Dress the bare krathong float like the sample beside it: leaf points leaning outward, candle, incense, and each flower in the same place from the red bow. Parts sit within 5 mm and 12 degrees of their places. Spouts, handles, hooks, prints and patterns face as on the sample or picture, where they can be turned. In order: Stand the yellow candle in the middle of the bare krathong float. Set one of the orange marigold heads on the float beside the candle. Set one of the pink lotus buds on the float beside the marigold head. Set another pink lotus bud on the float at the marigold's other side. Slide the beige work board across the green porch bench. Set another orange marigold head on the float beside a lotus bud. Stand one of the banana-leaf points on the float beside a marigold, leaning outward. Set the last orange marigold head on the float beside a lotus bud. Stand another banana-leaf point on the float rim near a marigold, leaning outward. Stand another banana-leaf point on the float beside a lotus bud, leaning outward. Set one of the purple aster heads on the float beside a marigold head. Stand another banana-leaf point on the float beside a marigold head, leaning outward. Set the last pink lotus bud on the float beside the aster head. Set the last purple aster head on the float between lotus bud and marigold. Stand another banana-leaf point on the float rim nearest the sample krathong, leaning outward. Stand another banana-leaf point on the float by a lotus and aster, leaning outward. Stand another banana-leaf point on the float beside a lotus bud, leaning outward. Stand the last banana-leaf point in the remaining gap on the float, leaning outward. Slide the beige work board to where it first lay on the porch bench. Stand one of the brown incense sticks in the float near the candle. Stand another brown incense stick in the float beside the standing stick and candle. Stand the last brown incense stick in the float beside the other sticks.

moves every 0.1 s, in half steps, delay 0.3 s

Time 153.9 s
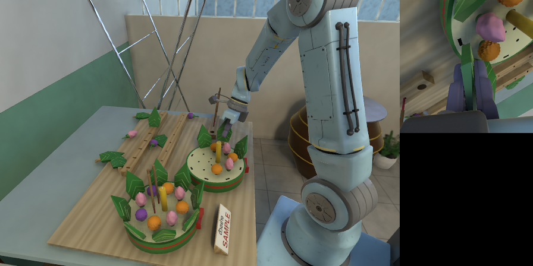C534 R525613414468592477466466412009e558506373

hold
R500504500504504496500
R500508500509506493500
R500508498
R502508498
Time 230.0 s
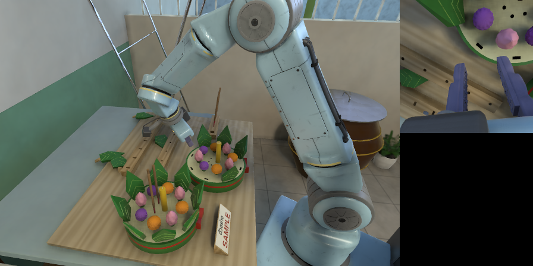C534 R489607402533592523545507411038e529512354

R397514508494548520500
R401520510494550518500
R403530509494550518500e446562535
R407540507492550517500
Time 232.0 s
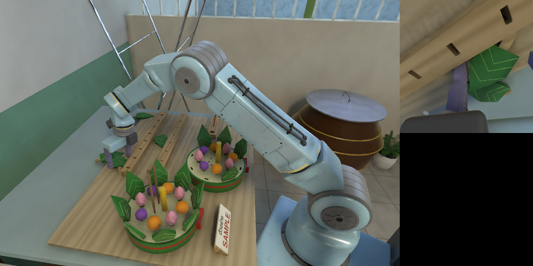C534 R439630403494599492451490414066e502540368

hold
hold
R498502498500500500476
hold
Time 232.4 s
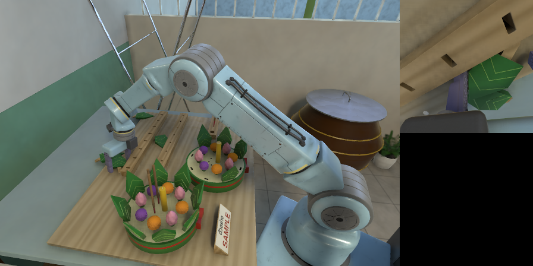C534 R439633402494600492451490414066e501541368

hold
R500502500
hold
hold
hold
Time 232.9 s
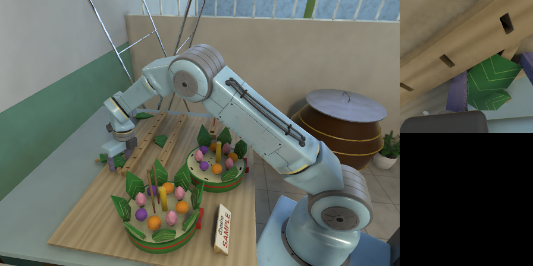C534 R439633402494600493451490414057e501541368

hold
hold
R500484500
R500466500
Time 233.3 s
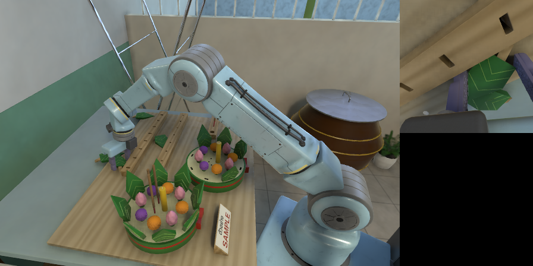C534 R439633402494600492451490414050e501541368

R500460498500496500492
R500470498500492500504
R500484500
R500494500502498500504
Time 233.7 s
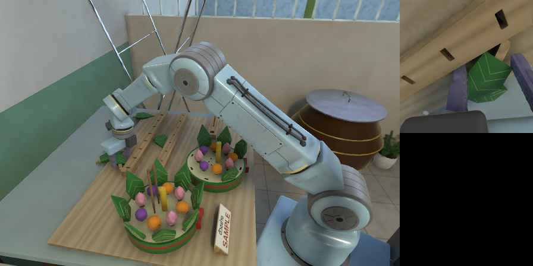C534 R439630402494599492451490414048e502540367

hold
R500500500500500500500
hold
hold
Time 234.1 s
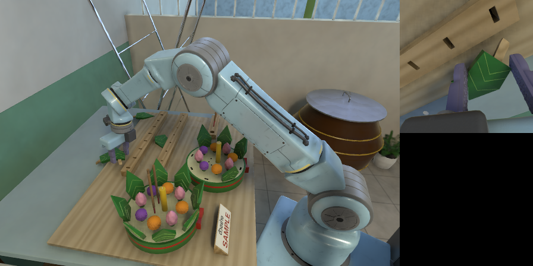C534 R439626402494600493454491412046e503538367

hold
R499490492504480500500
R498480482506460501500
R497478474508450501500
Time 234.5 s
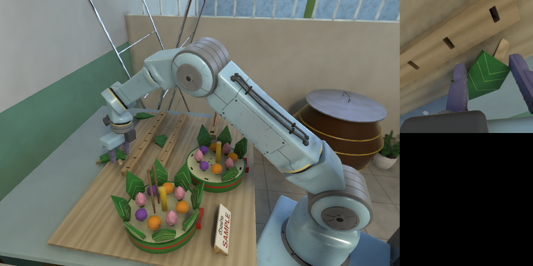C534 R439626402494600493454491412046e503538367

R497484472508446499500
R495490465508446499500e507488491
R495494465508448497500e505490490
R495496465508446497500
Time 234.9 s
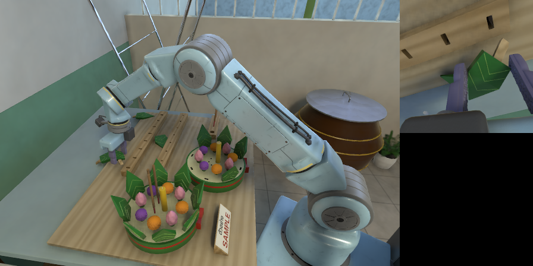C534 R438622398495600495477494403046e504535365

R496498463506446497500
R496500463506446497500
R497502466507448495500
R498502464507448495500
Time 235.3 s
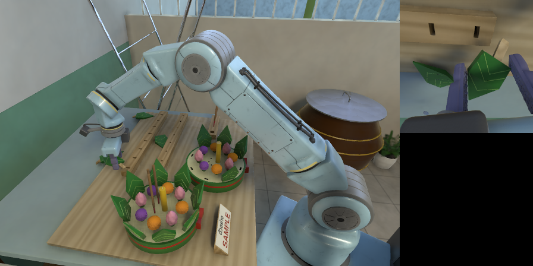C534 R437621391498600500518501402046e505533362

R496504463507446495500
R496504463507446493500
R495506467505448492500
R495510465505448492500
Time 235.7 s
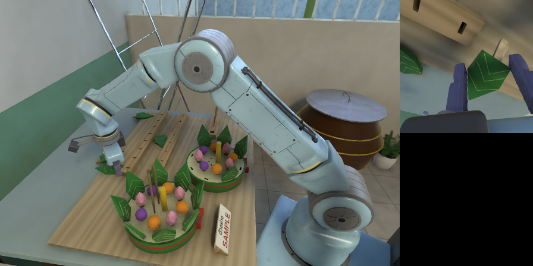C534 R437621383500600505556504417046e505532359

R497514466505446490500
R497518470505448490500
R496522478503452492500e490512501
R498528484503462494500e489514505
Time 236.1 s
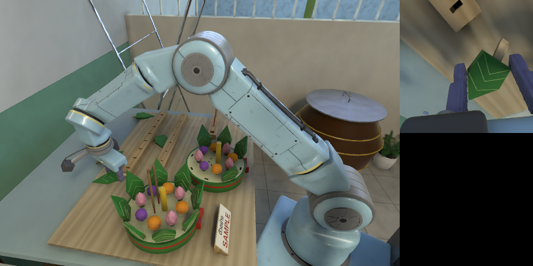C534 R435622375502599510585503447046e504532356

R499528492502476496500
R500516496500490498500
hold
R502500500500500500500
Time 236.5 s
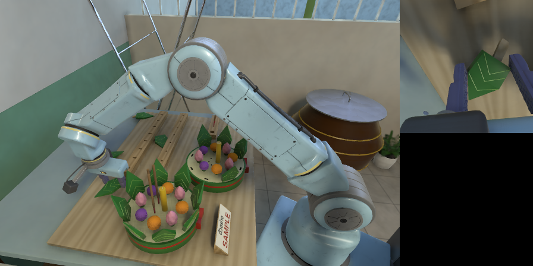C534 R435627370504599514598498480046e502535355

hold
hold
R500506500
R500512500
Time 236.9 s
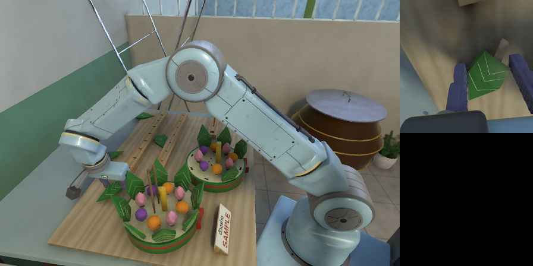C534 R435630369505599515599498485046e501536355

R502516500500498502500
R502514500
R502508500
R500504500500500500520
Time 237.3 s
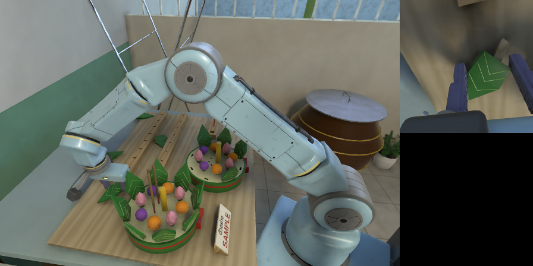C534 R435631369505599515599498485046e501536355

R494502501
R490502503
R492500501
hold
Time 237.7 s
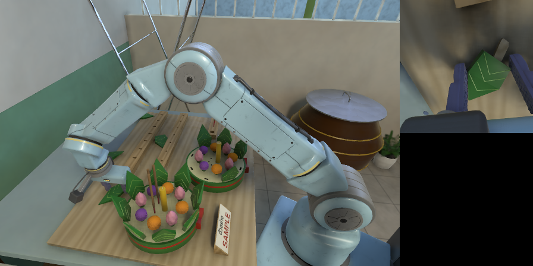C534 R435633370504599515599499486048e501536355

hold
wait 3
R498500500
R496496500
R496478498
